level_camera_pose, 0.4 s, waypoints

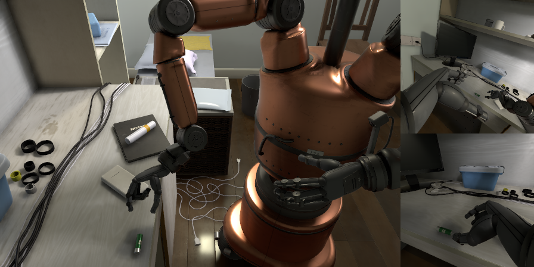R -139 616 468, -8 65 -76, -100 -4 7, 27, tips 13 12 105, 13 67 105, 5 37 62, -8 34 56. L 173 410 394, -73 37 57, 63 3 78, 81, tips 13 10 103, 18 -89 104, 3 -89 105, -11 -90 102. Camera 680, 0 63 78, 100 -1 0
R465654367492565424400496507027t500500500i500500500m500500500r500500500 L543603348427537557563503578081t500500500i500500500m500500500r500500500

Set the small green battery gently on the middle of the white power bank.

R466660358495564423400496503027 L543602348
